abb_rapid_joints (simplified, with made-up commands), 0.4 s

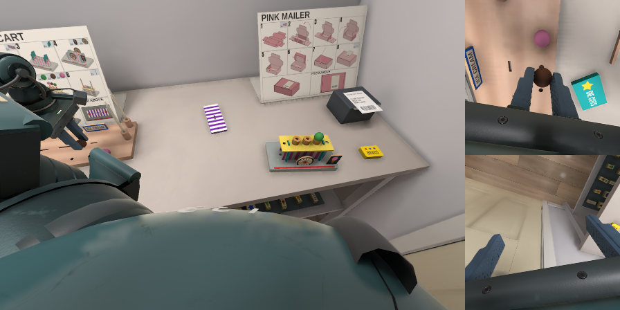R joints 151 70 -117 113 -60 111 -119, 330 -335 1143, 0 0 -100, 30 95 0, 110. L joints 105 127 -104 111 -99 92 -75, 173 584 884, 1 0 -100, -86 -51 -1, 23. Torso joints 358. Base. Head 31 53. Camera 93 38 1278, 52 31 -80, 51 -86 0
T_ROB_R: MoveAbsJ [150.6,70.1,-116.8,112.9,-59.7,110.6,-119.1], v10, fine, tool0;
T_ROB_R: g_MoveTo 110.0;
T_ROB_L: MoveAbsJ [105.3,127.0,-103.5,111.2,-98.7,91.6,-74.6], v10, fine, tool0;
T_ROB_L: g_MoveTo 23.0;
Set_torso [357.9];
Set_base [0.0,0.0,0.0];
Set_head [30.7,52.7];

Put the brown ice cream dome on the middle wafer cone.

T_ROB_R: MoveAbsJ [150.6,70.1,-116.8,112.8,-59.7,110.7,-119.1], v10, fine, tool0;
T_ROB_L: MoveAbsJ [106.1,120.2,-102.9,123.3,-95.8,94.8,-55.9], v300, fine, tool0;
T_ROB_L: g_MoveTo 18.0;
Set_head [30.6,52.6];
